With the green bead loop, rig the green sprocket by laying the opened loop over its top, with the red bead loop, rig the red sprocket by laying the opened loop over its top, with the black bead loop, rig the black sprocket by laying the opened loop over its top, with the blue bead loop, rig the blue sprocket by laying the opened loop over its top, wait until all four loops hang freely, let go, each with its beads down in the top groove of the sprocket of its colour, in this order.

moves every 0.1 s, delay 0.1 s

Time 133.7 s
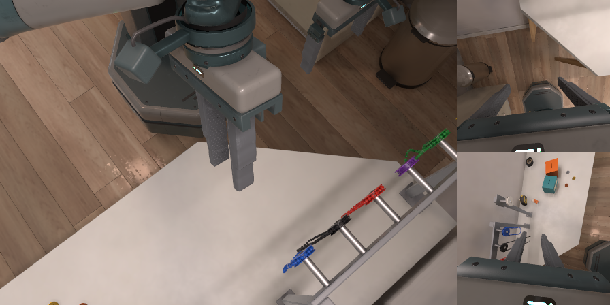C572 R503628285507591458442538572040e419596327 L554688366500600500422500437128e597626439

hold
hold
hold
hold
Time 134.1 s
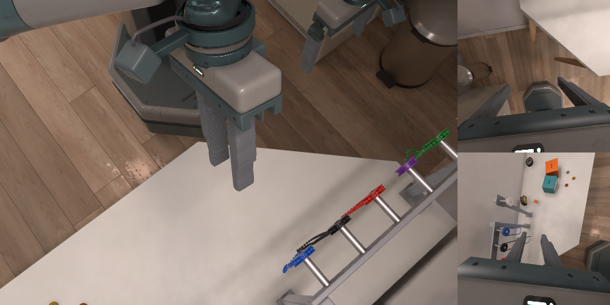C572 R503628285507591458442538572040e419596327 L554688366500600500422500437128e597626439

hold
hold
hold
hold
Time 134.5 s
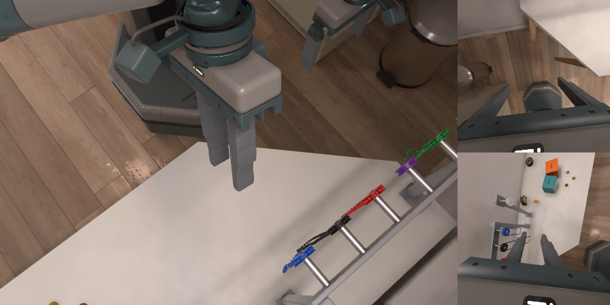C572 R503628285507591458442538572040e419596327 L554688366500600500422500437128e597626439

hold
hold
hold
hold
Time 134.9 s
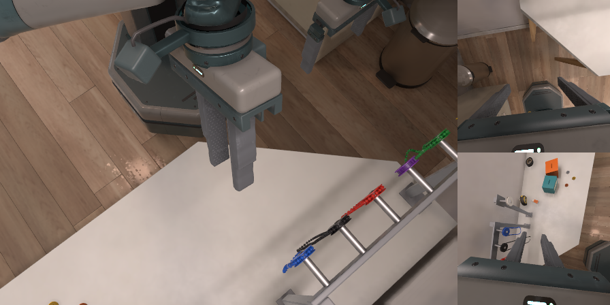C572 R503628285507591458442538572040e419596327 L554688366500600500422500437128e597626439

done
